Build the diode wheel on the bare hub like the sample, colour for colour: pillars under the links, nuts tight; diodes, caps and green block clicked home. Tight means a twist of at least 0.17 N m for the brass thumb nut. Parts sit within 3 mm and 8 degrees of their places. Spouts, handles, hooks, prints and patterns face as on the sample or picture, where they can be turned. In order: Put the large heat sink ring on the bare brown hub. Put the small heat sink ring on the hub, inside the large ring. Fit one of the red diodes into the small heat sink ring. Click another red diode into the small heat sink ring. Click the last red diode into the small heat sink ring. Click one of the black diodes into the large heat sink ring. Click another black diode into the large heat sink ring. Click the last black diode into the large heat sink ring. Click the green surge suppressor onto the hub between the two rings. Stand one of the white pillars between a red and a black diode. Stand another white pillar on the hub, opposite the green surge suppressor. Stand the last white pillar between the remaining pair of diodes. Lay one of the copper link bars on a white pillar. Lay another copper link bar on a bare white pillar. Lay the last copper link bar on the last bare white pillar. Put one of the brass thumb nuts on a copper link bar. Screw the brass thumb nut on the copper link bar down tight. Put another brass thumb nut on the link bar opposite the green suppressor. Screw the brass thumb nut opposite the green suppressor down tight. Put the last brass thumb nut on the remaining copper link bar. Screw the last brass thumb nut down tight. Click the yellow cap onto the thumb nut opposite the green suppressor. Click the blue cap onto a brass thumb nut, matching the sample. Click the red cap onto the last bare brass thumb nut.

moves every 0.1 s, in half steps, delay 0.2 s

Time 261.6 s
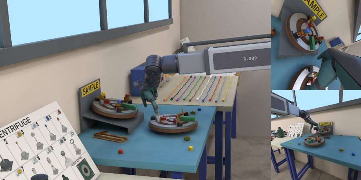C513 R512607645521598508462500593056t515497622i516599620m506536587r491532579l482532570e539556609

R465468463503488495500t500511500i500490502
R445476448502480493500t500509500i500492501
R426486440503474491500t500507500i500492501
R410496443505470490500i500491500
R400504452508468491500t500504500i500490500
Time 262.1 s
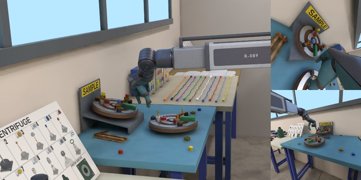C513 R504599637523597512453500588034t515512622i515585623m506536587r491532579l482532570e533550603

R395510469508468491500t500505500i500491500
R393518486506468492500t500506500i500493500
R394530503506470494500t500507500i500494500
R401544518506472494500t500507500i500495500
R419552522507478496500t500503500
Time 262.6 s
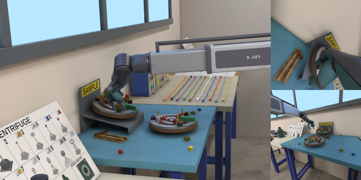C513 R475601626527592527428500569018t515520622i515570623m506536587r491532579l482532570e511552593

R444556520504484499500t500504500
R468554517503490501500t500502499i500497499
R485548511t501507498i501492499m500499498r500499497l501500499
R494536506500498500500t500502500i500501500m499500500r500500499l500500501
R499524504t500502500i500501500m500499500l500500501
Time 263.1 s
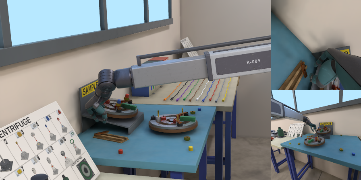C513 R458614629525590535418500557009t515527622i515566623m506536587r491532579l482532570e495564596

R501514504t500508498i501495499m500499498r500499497l501500498
R501508502t500500501i500502500m500500501r500499500l500500501
Rm500501501r500500501
hold
Rt500498500i500501500
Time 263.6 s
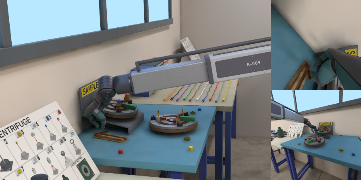C513 R457620630525590536418500557002t515532621i516563622m506536586r491531577l482532569e494570596

Rr500500499
Ri499500500
hold
Ri500501500
hold
Ri500499500
R501504502i500498500
R501510502i500499500
R501516502501500502500i500501500
R501522502
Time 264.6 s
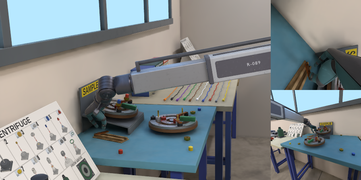C513 R458620630525590536418500557007t515529622i515565622m506536587r491531578l481532571e494570596

R501522502
R501518502
R501514502498498501500i500499500
R501508502
R501504502500500500500i500500501
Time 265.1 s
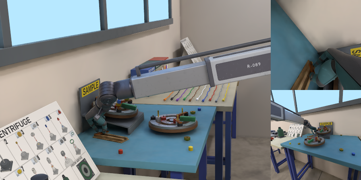C513 R458625630524590536418499557007t515529622i515566622m506537587r491531578l481532571e495575596

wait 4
Rt501499501
hold
hold
Rt501502500i500496499
Rt501505500i501495499
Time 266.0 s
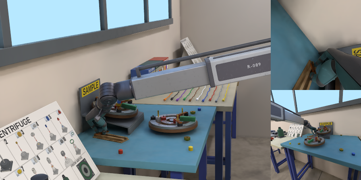C513 R458626630524590536417500556006t514530622i516566623m506536587r491531578l481532571e495575596

Ri500498500
Rt501505500i500502500
Rt500504500
Rt500504500i500498500
Rt500505500i500496499
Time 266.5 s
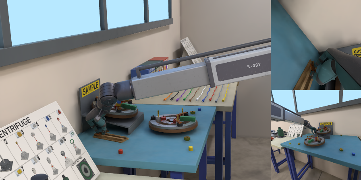C513 R458626630524590536417500556001t515534622i516564622m506536587r491531578l481532571e495576597

Rt501505500i501495499
Rt501504498i500497499l501501500
Rt502508496i501493499m500499497r500499497l501500498
Rt503512494i502489497m500498496r500499496l502499496
Rm500498496r500499496
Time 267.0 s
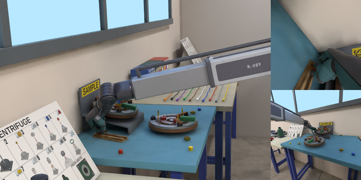C513 R458627630524590536417500556000t514537622i516562622m506536587r491531578l482532570e495576597

Rt502510496m500498496r500499496l502500496
Rm500498496r500499496l502500496
R502498499m501499496r500499496l501499496
R506498498m501499496r500499496l501499496
R511498494m500499496r500499496l500499496
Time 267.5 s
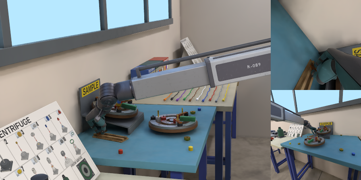C513 R458627630524590536417499556000t515538621i516561622m506534581r492530573l484531564e495576597

R518498490t501507498i500494499m500499496r500499496
R524498484t501504499i500497500m500499496r500499496l500501499
R531500479i500496499m500500498r500500497l500501501
R535500478t501504499m500501500r500501499l500501502
R534500476m500501501l500500503
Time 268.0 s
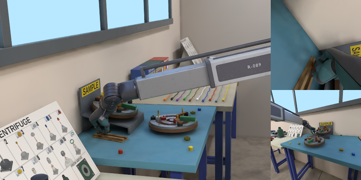C513 R462626628524590536417499556000t515538621i516562622m507532575r492528568l483530559e499575594

R534500476
R535500478
R532500481
R524500484
R517500488
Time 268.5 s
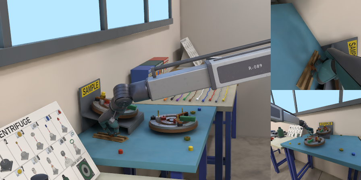C513 R472626620524590536417499556000t515537622i516562622m507533575r492529568l483530561e509575588

R511500494
R506500498m500500501r500501500l501501502
hold
hold
hold
